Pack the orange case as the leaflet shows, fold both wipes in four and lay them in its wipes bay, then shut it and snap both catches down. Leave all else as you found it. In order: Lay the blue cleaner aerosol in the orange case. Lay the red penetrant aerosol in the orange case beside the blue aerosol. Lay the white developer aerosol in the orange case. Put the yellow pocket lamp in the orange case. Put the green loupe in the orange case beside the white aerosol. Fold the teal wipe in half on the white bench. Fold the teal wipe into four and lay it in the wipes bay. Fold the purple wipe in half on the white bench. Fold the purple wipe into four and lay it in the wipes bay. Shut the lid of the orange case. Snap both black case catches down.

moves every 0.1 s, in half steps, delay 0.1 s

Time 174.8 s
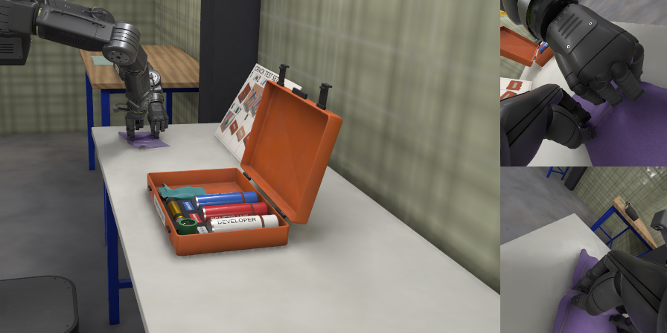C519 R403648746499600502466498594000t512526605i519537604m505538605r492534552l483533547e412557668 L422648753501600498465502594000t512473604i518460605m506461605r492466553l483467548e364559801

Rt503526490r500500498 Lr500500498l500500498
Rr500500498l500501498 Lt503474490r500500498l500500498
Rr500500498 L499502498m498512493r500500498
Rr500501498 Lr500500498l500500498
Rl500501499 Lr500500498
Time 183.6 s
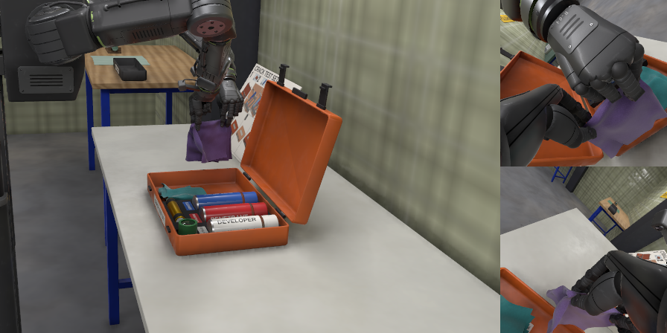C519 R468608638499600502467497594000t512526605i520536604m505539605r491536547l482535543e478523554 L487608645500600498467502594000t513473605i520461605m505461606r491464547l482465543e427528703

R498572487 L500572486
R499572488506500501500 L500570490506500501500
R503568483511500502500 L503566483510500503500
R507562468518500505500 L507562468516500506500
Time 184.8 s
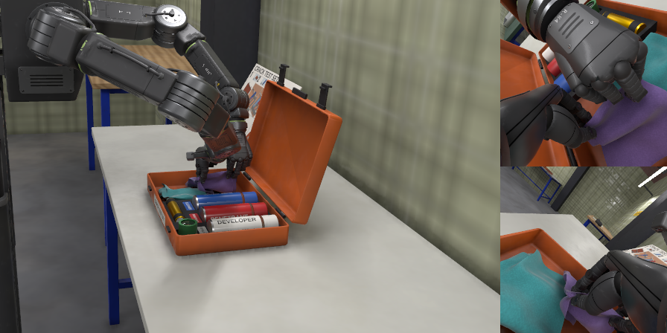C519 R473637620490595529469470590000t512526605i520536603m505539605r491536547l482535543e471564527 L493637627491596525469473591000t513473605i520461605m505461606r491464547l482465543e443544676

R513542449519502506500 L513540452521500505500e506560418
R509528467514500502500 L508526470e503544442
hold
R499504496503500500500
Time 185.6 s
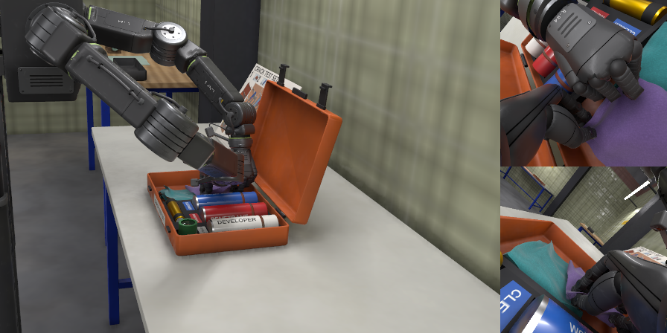C519 R476643612486591539470459586000t512526605i520536603m505539606r491536547l482535543e462576520 L495644619488593535470463588000t513473605i520461605m505461606r491464547l482465543e444555662

Rt503523491i497495497m499491494 Lt502476491i496509496m499509494
Rt502507497i501509502m500507499r500500501l501499503 Lt501487496i500497501m500498498r500500502l500500502
Rt501490500i503526503m501521501r501498505l501498506 L498496501t500501499i501487501m500485500r500503505l501503504e497510502
R498496501t501482500i502528502m501529500l500499504 Lt500506500i501483501m501485500r500502505l501503505e497514502
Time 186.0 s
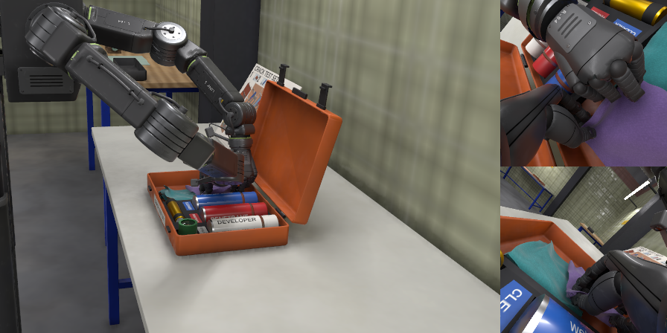C519 R476643612486591539470459586004t513529603i520545605m505545605r491535549l482534545e462576519 L496643619488593535470463588001t513471604i520457606m505457605r492465549l482465545e444555662

R498494501t500479501i500525500m500525500r500499503l500499502 L497492500t499510500i500483499m500483500r500501503l501502505
R499490498t500488500r500500502l500500501 L497490500t500507501i499490499m500490500r500500502e498508504
R501482494t499491500m500505500 L498476494t500503500m500495500r500500502e501498504
R502466486t499492500m500501500r500500502l500500501 L501458487m500497500e500494510
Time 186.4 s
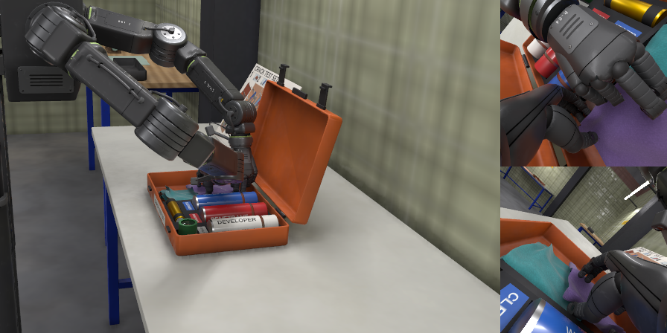C519 R476642613486591539470459586042t513514604i521569606m505570605r492534552l482533548e462576519 L495642619488593535470463588025t513479604i520442605m505443605r492466553l482468549e444556663

R505442479t499491500r500500502l500500501 L503438483499498498500i500501500r500500502l500500501e501482516
R502420474l500500501 L502426486495494496500m500501500e501466526
R487416460499496496500t500498500r500500502l500500501 L498428504485490493500
R461430437499492488500t501502500 L493442529475484488500
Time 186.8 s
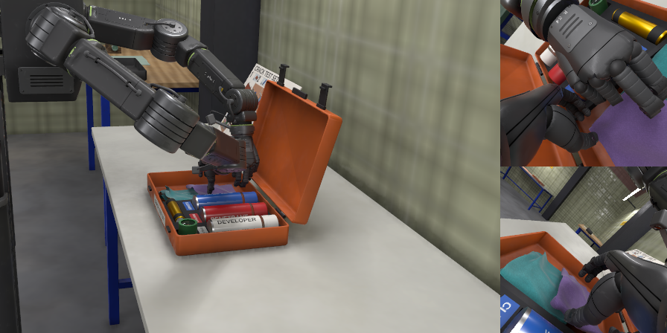C519 R477633609487591539470459586051t512506604i520570605m505570605r492534554l482533549e462570515 L497633616489594534468465588025t513479604i520442605m505441605r492466555l482468550e444553665

R439458416499488484500t501503500 L483458553466480487500
R426484401499486481500 L477468568462476488500
R447498417501496484500 L472474576460476489500
R489500456503512493500t500501500 L470478579460474491500
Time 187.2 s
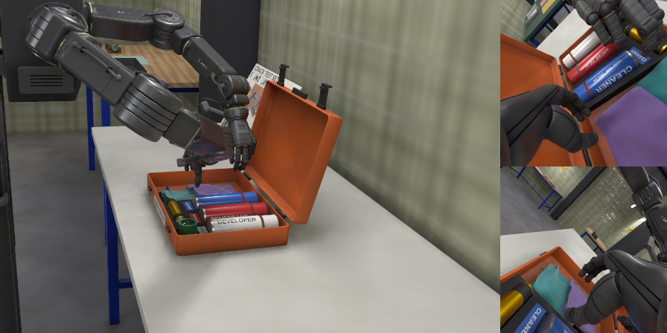C519 R468626595493592538462463584049t513508604i520570605m505570605r492534556l482533549e456561501 L494626624493599515456484588024t513479604i520443605m505442605r492466555l482468550e440547682

R535492505502526503500 L466482585460474491500
R568482548504532512500 L463486587461472490500
R582474575501534516500 L459486588463470489500
R584470585503534518500 L452488588465470488500
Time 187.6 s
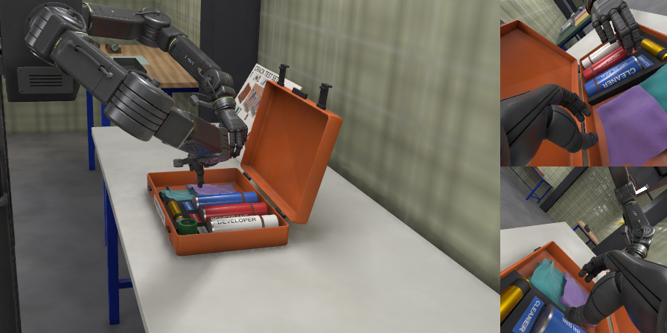C519 R474624596497592540474460588048t513509604i520570605m505570605r492534556l482533549e453560498 L489622637499600491442507581024t513479604i520443605m505442605r492466555l482468550e428549702

R579470581501530516500 L446488587466468487500
R570472576500526514500 L441488583469466487500
R559474564501522512500 L437490581471466486500
R547478553501520509500 L432490577474464484500e385504556
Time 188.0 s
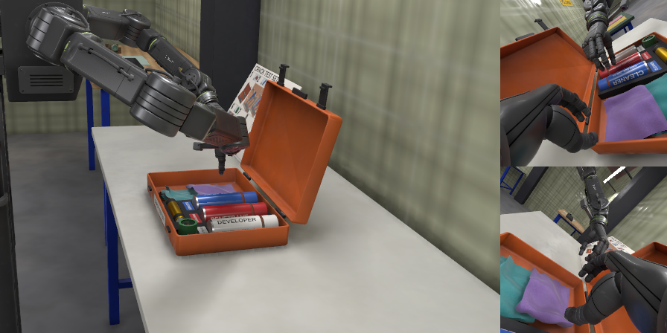C519 R488619610494591541495459591048t513509604i520570605m505570605r492534556l482533549e463561510 L480620652512595472428528564024t513479604i520443605m505442605r492466555l482468550e405552720

R534484538502514506500 L427492573477464482500e390494545
L422492567481462479500e390490538
R507496507 L419492559485462479500e387496530
L416492554487460478500e388498522
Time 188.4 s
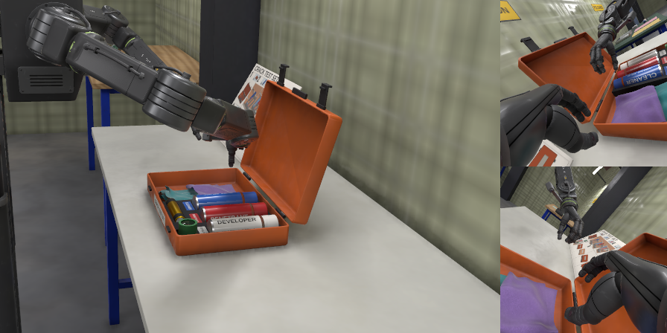C519 R493618615494591542502458591048t513509604i520570605m505570605r492534556l482533549e466561514 L470618663528590465421542545024t513479604i520443605m505442605r492466555l482468550e390551726

L413494546492462474500
L413496539495464472500
L413498532498466470500
L415498525501468467500
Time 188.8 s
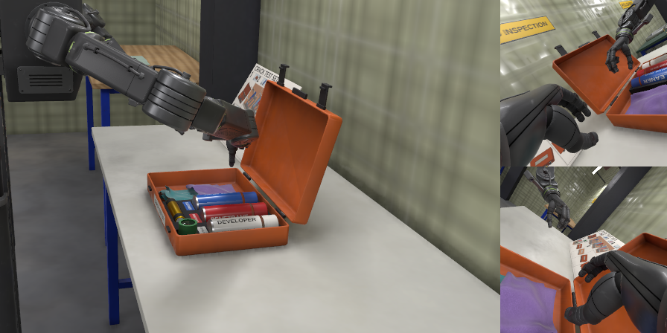C519 R493618615494591542502458591048t513509604i520570605m505570605r492534556l482533549e466561514 L456616671548582469421556525024t513479604i520443605m505442605r492466555l482468550e372551728

L419500517504472468500
L428500509505476469500
L441500502506480474500
L451502500505484479500
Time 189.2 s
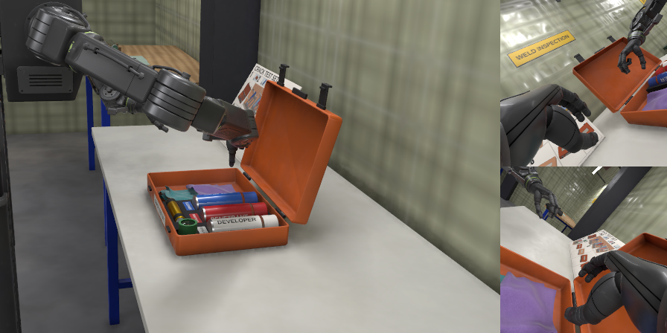C519 R493618615494591542502458591048t513509604i520570605m505570605r492534556l482533549e466561514 L444616674567572480429569514024t513479604i520443605m505442605r492466555l482468550e361552728

L467502499504490485500
L481502497
L492500499502498496500
hold
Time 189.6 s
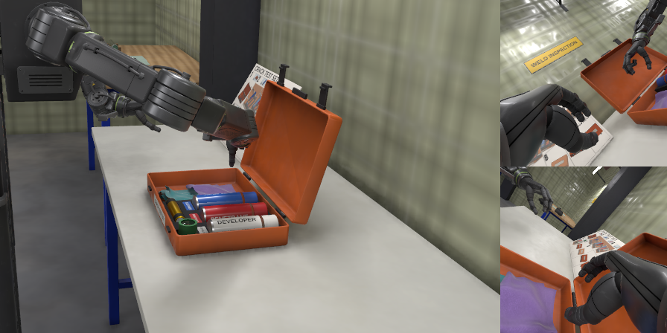C519 R493618615494591542502458591048t513509604i520570605m505570605r492534556l482533549e466561515 L439616674573566486435575512024t513479604i520443605m505442605r492466555l482468550e359553727

hold
hold
B497498500
B489490501
B477480501
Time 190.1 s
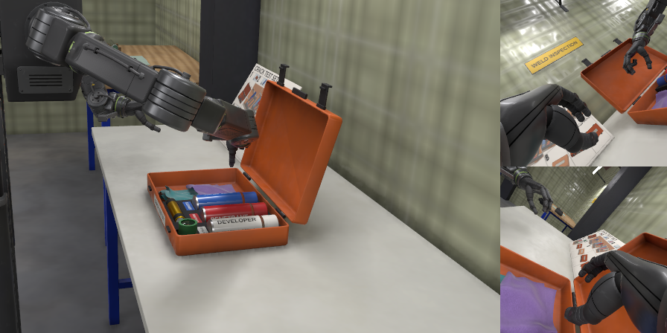C519 R493618615494591542502458591048t513509604i520570605m505570605r492534556l482533549e466561514 L439616674574566487435575512024t513479604i520443605m505442605r492466555l482468550e359553727

B466472502
B460466502
B457464503
B459466502
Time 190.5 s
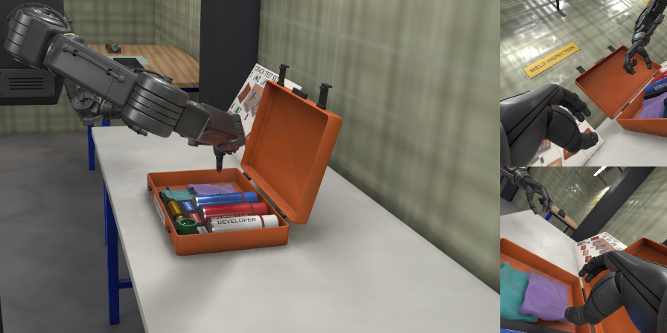C519 R483617601494591542501458591048t513509604i520570605m505570605r492534556l482533549e457561499 L429615660574566487435575512024t513479604i520443605m505442605r492466555l482468550e349553712

B465471502
B475478502
B487488501
hold
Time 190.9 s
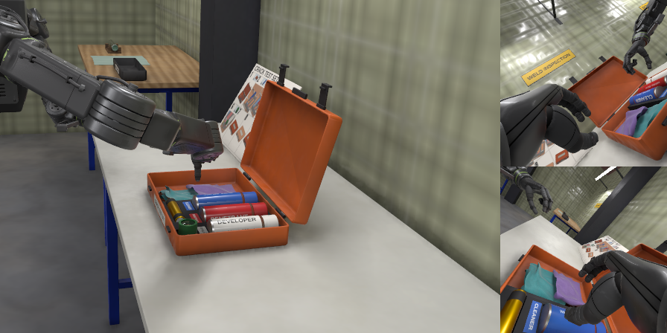C519 R473617584494590542500458591048t513509604i520570605m505570605r492534556l482533549e448561484 L418615643574566488435575512024t513479604i520443605m505442605r492466555l482468550e338553695

hold
hold
hold
L493496493
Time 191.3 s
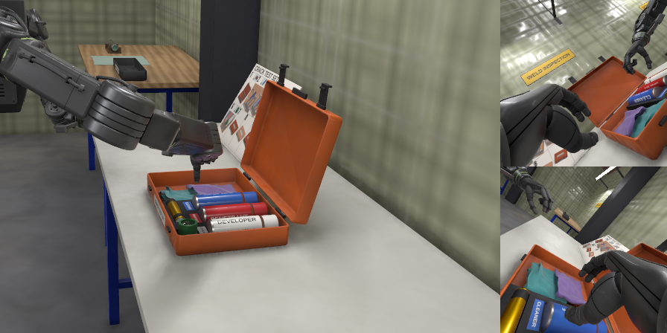C519 R473618585494591542501458591048t513509604i520570605m505570605r492534556l482533549e447561483 L419616643574566487435575511024t513479604i520443605m505442605r492466555l482468550e338553694

hold
hold
hold
hold
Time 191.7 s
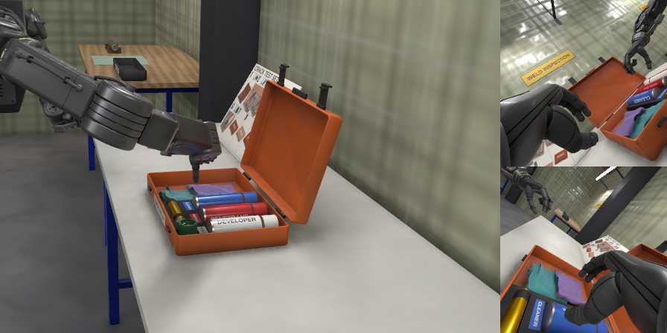C519 R473617584494590542501458591048t513509604i520570605m505570605r492534556l482533549e447561483 L418616642574566488435575511024t513479604i520443605m505442605r492466555l482468550e338553694

R497498500
hold
hold
R499498498500502500500
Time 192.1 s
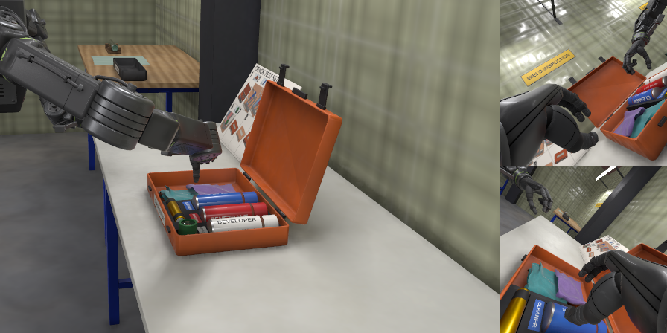C519 R473618584494591542501458591048t513509604i520570605m505570605r492534556l482533549e447561483 L418616642574566487435575511024t513479604i520443605m505442605r492466555l482468550e338553694

R500494493503510500500 L496496501
R500488486506518501500 L493492500
R502476472510528500500 L493492500
R504466461516536499500 L494494499
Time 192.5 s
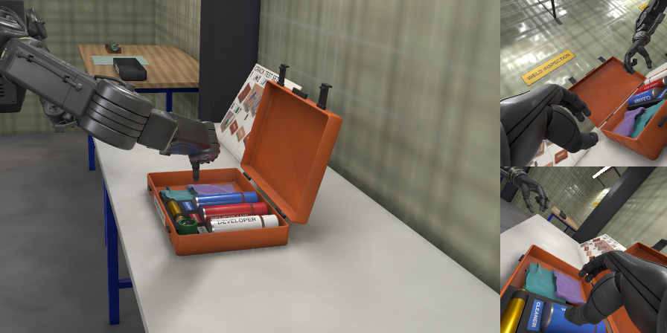C519 R473616583496590544507456590048t513509604i520570605m505570605r492534556l482533549e445560479 L418615643574566487435575511024t513479604i520443605m505442605r492466555l482468550e337553694

R506456452520540498500
R510452449523542498500
R515446448523542498500
R518444449523542498500
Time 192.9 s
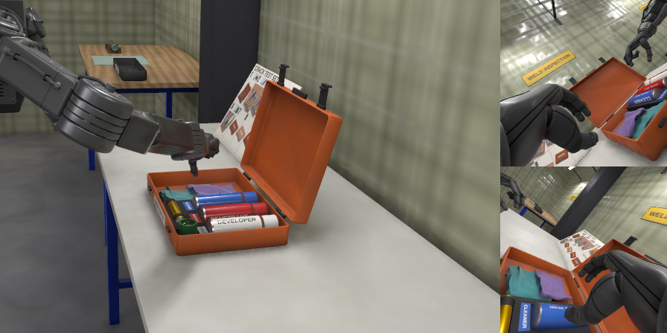C519 R475609575508584553526447580048t513509604i520570605m505570605r492534556l482533550e437559469 L417615643574566487435575511024t513479604i520443605m505442605r492466555l482468550e336552694

R522440451523542498500
R523436452526542499500
R529432458526542499500
R534428461526544502500
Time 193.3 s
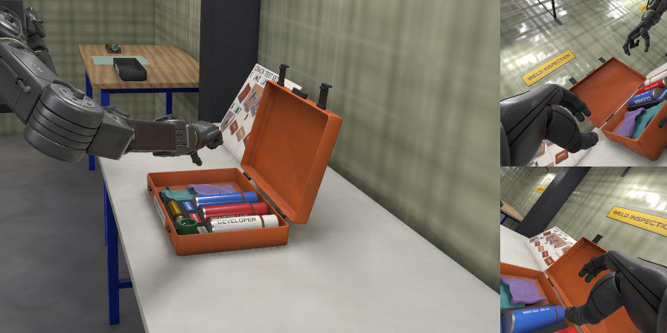C519 R479600569521577560542438566048t513509604i520570605m505570605r492534556l482533550e430560462 L417615643574566487435575511024t513479604i520443605m505442605r492466555l482468550e336552694

R544424469526544502500e488484486
R551418479525542504500
R567412495522540507500
R580408513520538511500
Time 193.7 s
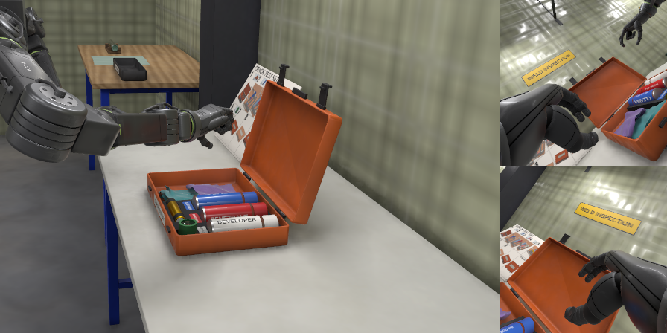C519 R486588563535569563557430544048t513509604i520570605m505570605r492534556l482533550e426558459 L417615643574566487435575511024t513479604i520443605m505442605r492466555l482468550e336552694

R588414536512532514500
R593422557505526518500
R596434577498518521500
R591444592491510521500e596458606
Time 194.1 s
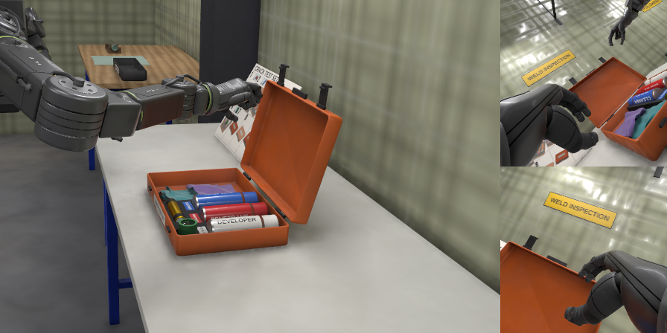C519 R503572569542567561570434525048t513509604i520570605m505570605r492534556l482533550e439555470 L418615643574566488435575511024t513479604i520443605m505442605r492466555l482468550e336552694

R588454604486506522500e594444620
R582462611482502523500
R580470617477502523500
R577476620474502526500
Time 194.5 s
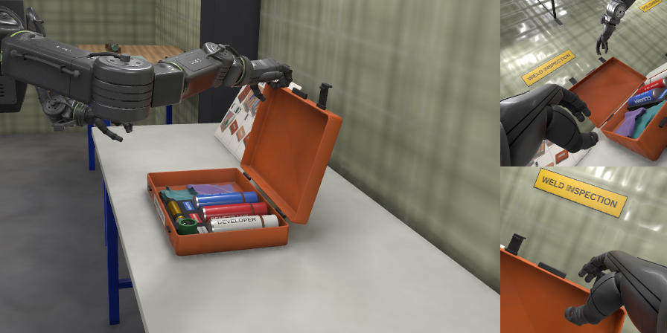C519 R518566586534577554580446527048t513509604i520570605m505570605r492534556l482533550e454545491 L418615643574566488435575511024t513479604i520443605m505442605r492466555l482468550e336552694

R572484620471508525500
R564490616473512524500
R549494598477520519500
R532496573481524515500
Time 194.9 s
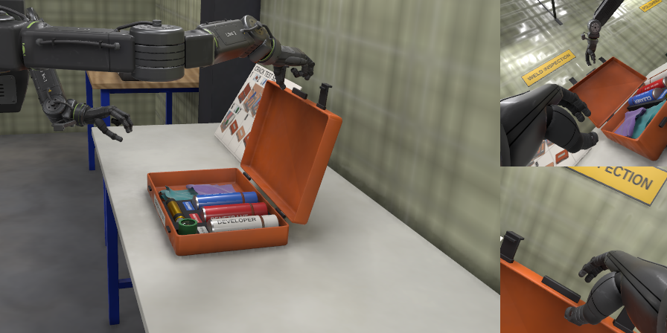C519 R529565603524588541587462531048t513509604i520570605m505570605r492534556l482533550e460537512 L418615643574566488435575511024t513479604i520443605m505442605r492466555l482468550e336552694

R515498543488526511500
R506498523495524506500
R502498506497516502500
hold
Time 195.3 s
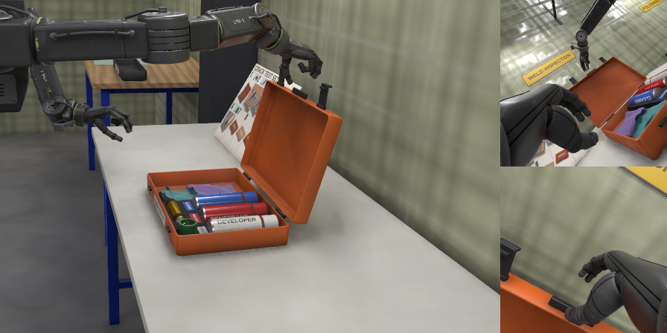C519 R533564613521593531593472522048t513509604i520570605m505570605r492534556l482533550e459534531 L417615643574566487435575511024t513479604i520443605m505442605r492466555l482468550e336552694

hold
hold
R490522492
R481542487500502500500e505510482
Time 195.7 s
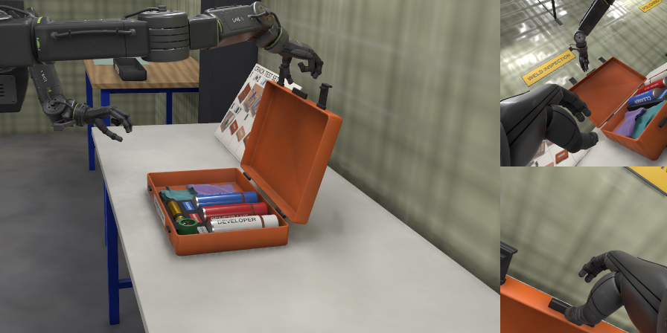C519 R534564613522593529594472519048t513509604i520570605m505570605r492534556l482533550e459534533 L417615643574566487435575511024t513479604i520443605m505442605r492466555l482468550e336552694

R472554481502502499500e506518467
R467548477
R456528475504500495500
R444506476503498490500
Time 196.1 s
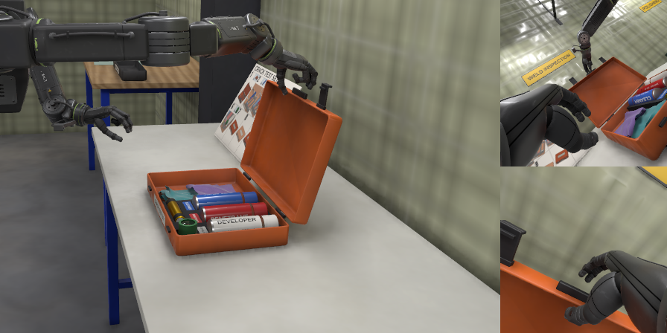C519 R530572611523593530594471518048t513509604i520570605m505570605r492534556l482533550e460536528 L417615643574566487435575511024t513479604i520443605m505442605r492466555l482468550e336552694

R431492475505498487500
R423488473506496484500
R418490470509496484500i499499500m500497500e495502430
R414494468512496482500
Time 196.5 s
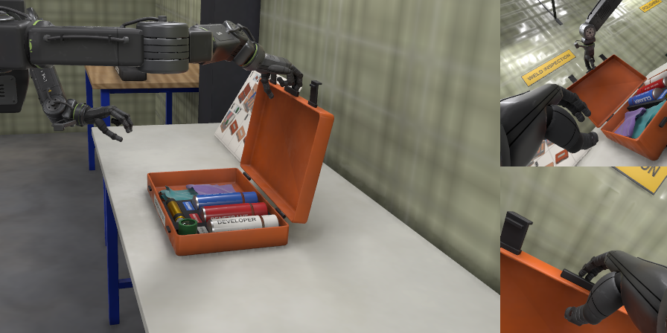C519 R520572607529590532592464518050t513509604i521571605m505572605r492534556l482533550e460538517 L417615643574566487435575511024t513479604i520443605m505442605r492466555l482468550e336552694

R414500468516494484500i499498500m500496500
R412504469520494483500
R412508469523492484500i500499500
R411512467523492484500e483540441
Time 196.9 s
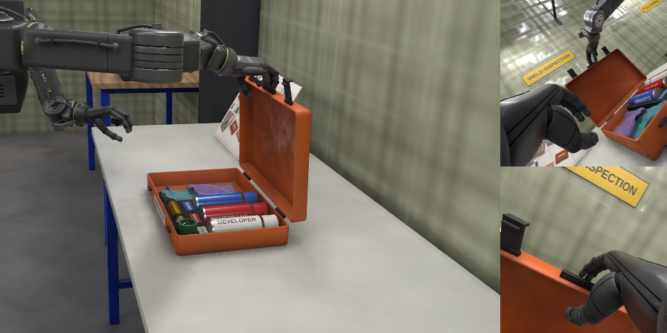C519 R507572602537584540587453517048t513509604i520570605m505570606r492534556l482533550e459541505 L417615643574566487435575511024t513479604i520443605m505442605r492466555l482468550e336552694

R413518466523490484500e480542443
R413524466523486484500e476544441
R413532466523482484500e471550437
R412538464523478484500m500501500e465554439
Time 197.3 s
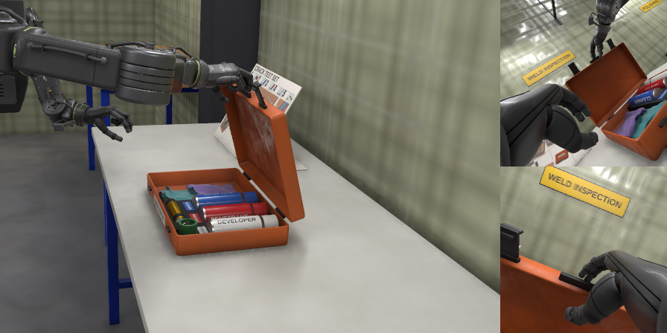C519 R492574597543573553581443514047t513509604i520569605m505568605r492534556l482533550e455548495 L417615643574566487435575511024t513479604i520443605m505442605r492466555l482468550e336552694

R414548465520472483500e460552435
R416556464517468483500
R418564467513468481500
R419570469509470479500
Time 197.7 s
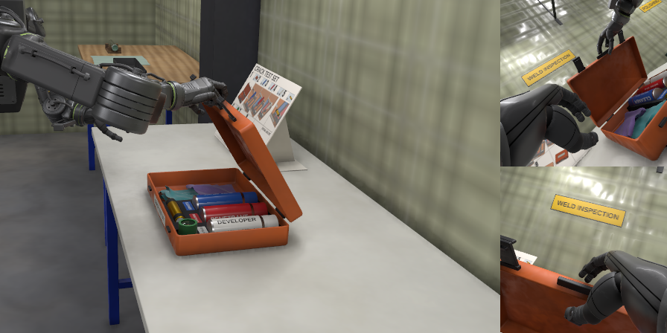C519 R478581592541562567573433518048t513509604i520569605m505569605r492534556l482533550e449556484 L417615643574566487435575511024t513479604i520443605m505442605r492466555l482468550e336552694

R422576472506476474500
R424584475502482472500t500502500e465552481
R429590479498488470500e472552495
R434594483498490470500t500503500e477552506
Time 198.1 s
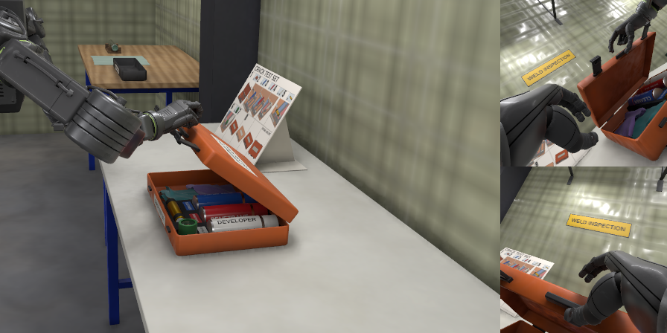C519 R463594587539553576558422524049t513507604i520569605m505569605r492534556l482533550e441567477 L417615643574566487435575511024t513479604i520443605m505442605r492466555l482468550e336552694

R442596484497492471500e480554514
R449596487495494472500t500504500e484552519
R456594489493494473500
R463588492493494476500
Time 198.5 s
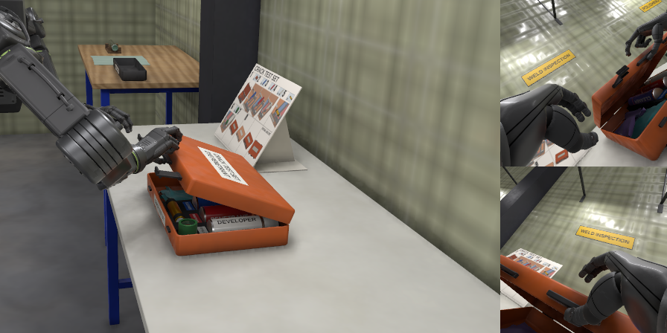C519 R455608585544547576544415528049t513507604i520569605m505569605r492534556l482533550e438574479 L417615643574566487435575511024t513479604i520443605m505442605r492466555l482468550e336552694

R469580495492496479500t500504500
R476570497493498483500
R482560498491498487500
R486552498490498490500
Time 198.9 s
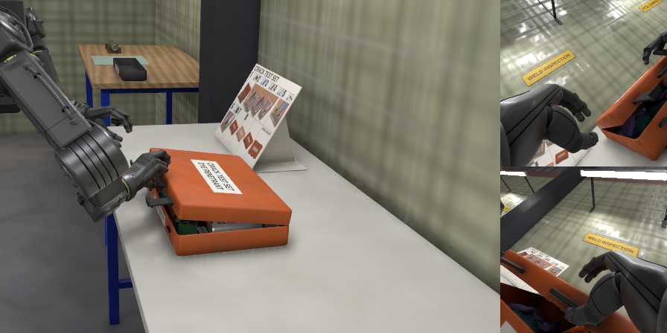C519 R450622584548544576532411532048t512509604i520569605m505569605r492534556l482533550e436582483 L418615643574566487435575511024t513479604i520443605m505442605r492466555l482468550e336552694

R489544498491500491500
R492536499493500493500
R494522499
hold
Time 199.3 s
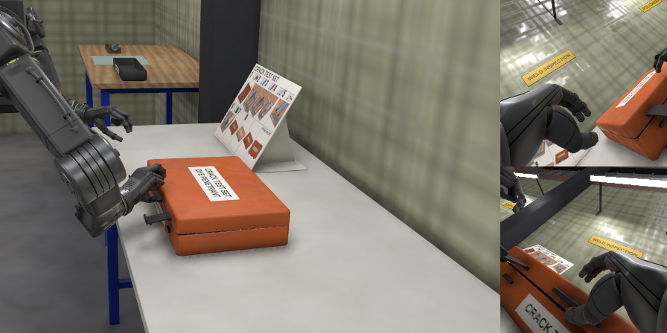C519 R448631584550545574526411536048t512509604i520569605m505569605r492534556l482533550e434586486 L417615643574566487435575511024t513479604i520443605m505442605r492466555l482468550e336552694

Rt501500500
Rt500498500
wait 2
Rt500499500
hold
R500500497
hold
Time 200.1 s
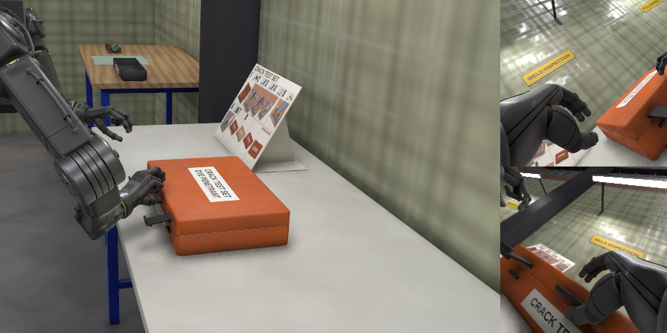C519 R448632584550545574526411537047t513509604i520569605m505569605r492534556l482533550e434586486 L417615643574566487435575511024t513479604i520443605m505442605r492466555l482468550e336552694

hold
hold
R476494490t500503500i500497500m500497500e499496496 L506504481502506496500t500498500i500501500m500502500
R457488481t500505500i500495500m500495500 L515510462504512492500t500496500i500503500m500504500
R451474461498504504500t500505500m500495500 L526520436504516492500t500496500m500504500
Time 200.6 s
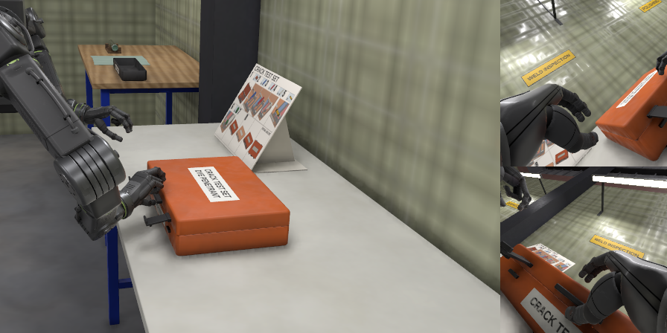C519 R447632583550545574526411537045t513510604i520568605m505568605r492534556l482533550e434586485 L418615641574566487436576513023t513479604i520443605m505443605r492466555l482468550e339554694

R462460439496510508500t500505500i500495500m500495500 L531528415504516492500t500496500i500504500m500504500
R484456414492514510500t500504500i500495500m500495500 L532532402502510496500t500496500i500504500m500504500
R503462396490516514500t500504500i500495500m500495500 L530534396500502500500m500504500
R517472388489516512500t500504500i500495500m500495500 L526532401498494504500t500497500i500504500m500505500e585578465
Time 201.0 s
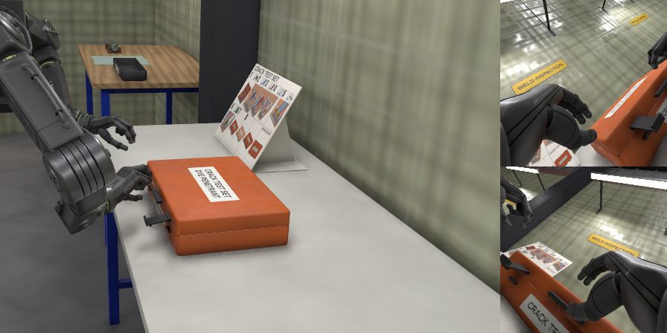C519 R441627575552549570531413539034t513515604i520563605m505563605r492534556l482533550e431582477 L423619630576563482440578519015t513474604i520447605m505448605r492466555l482468550e349562693

R524482391488514514500t500504500i500495500m500494500 L520528410497490507500t500496500i500504500m500505500
R527494403486510512500t500504500i500494500m500494500 L514524426497488507500m500505500
R527502417485508510500t500504500i500494500m500494500e477436453 L509518443497488507500t500496500i500504500m500505500e525560463
R524508440484504509500t500504500i500494500m500494500 L505512465t500496500i500504500m500505500
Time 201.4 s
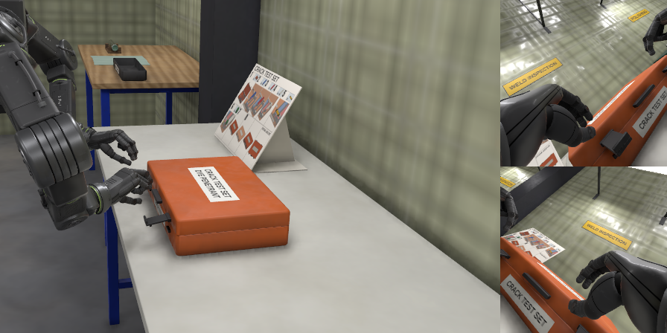C519 R445624556553558562541419542024t513520604i520556606m505556606r492534556l482533550e426570463 L427624615575565485437576515005t513470604i520451605m505453605r492466555l482468550e362575687

R518512460485502506500t500504500i500494500m500494500 Lt500496500i500504500
R512510479t500504500i500494500m500494500 Lt500496500i500504500
Rt500504500i500494500m500494500 L497500500t499496500i500504500
Rt500505500i500494500m500494500 Lt500495498i499502499m500503498l500500499
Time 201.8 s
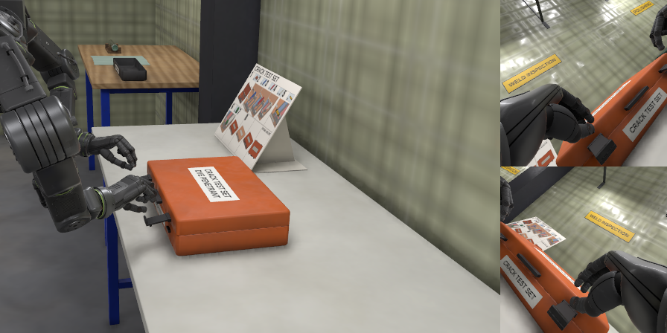C519 R449626548551566555545425548011t513525605i520548606m505548606r492534556l482533550e424563459 L428626610574566487435575512000t513466605i520456605m505458605r492466555l482468550e363580684

Rt500505500i500494500m500495500 Lt501487494i498506497m499507496r500500498l500500498
Rt500505500 Lt501485494i498507497l501500498
Rt499505500 Lt500495499i500502500m500502500r500500497l501499498
Rt499505500 Lt500498500m500501500l501499498
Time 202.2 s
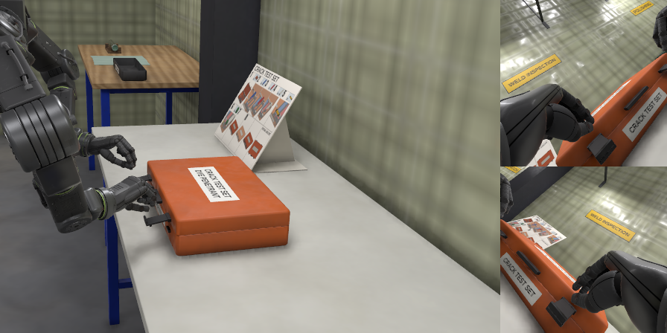C519 R449626547551566555545425548000t513530605i520542606m505542606r492534556l482533550e424563459 L428626610574566487435575512000t513463603i519457605m505459604r492466553l482468549e363580684

Rt500505500 Lr500500498l500500498
R497500502t500502499i500499499m500498499 Lt500497499r500499498l500500498
Rt501510496i499495498m499495497r500500499 Ll500499499
Rt502517493i498492497m499492495r500500497l501500498
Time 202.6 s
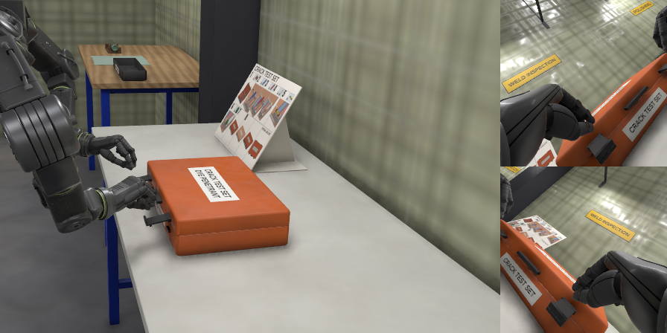C519 R449626548551566555545425548000t513534605i520542605m505542606r492534556l482533550e424563459 L428626610574566487435575512000t513464604i520457606m505459605r492466551l482467546e363580684

R497498502t501510496i499496498m499495497
Rt500503499i499499499m500499499
R498498501r500500498l500500498
Rr500500498l500500498
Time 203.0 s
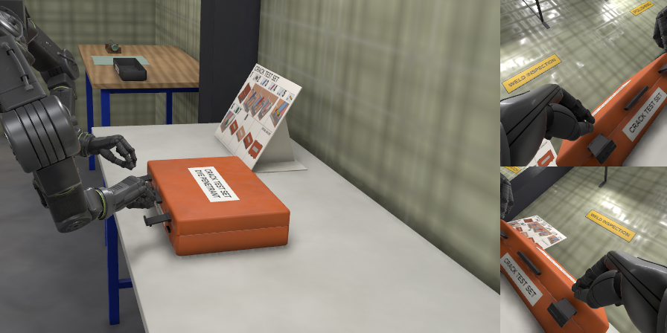C519 R449626548551566555545425548000t512535604i520540605m505541605r492534553l482533548e424563459 L428626610574566487435575512000t513464604i520457606m505459605r492465551l482466546e363580684

R497508500 L497508500
R497526500t501504499r500501499l500501499 L497526500
R497544500 L497542500
R497552500 L497552500
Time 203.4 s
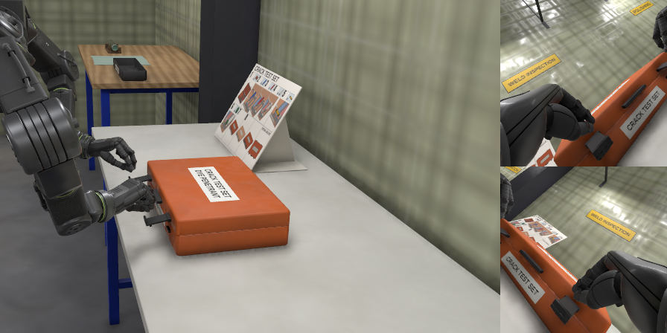C519 R449628548551566555545425548000t512534604i519540605m505541605r492534551l482534546e424564460 L428629610574566487435575512000t513464604i520457606m505459605r492465551l482466546e363580683

R501554502t501504499 L500554500
R505554504 L507554503
R512550504t501503499i501501500 L513550505
R519544506 L519544506
